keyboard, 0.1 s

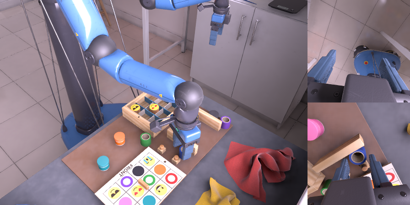R 88 682 507, 0 100 0, 43 0 -90, 44. L 287 635 1106, 0 100 0, -43 0 -90, 94. Base. Camera 1490, 0 69 72, 100 0 0

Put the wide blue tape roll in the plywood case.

R> f2
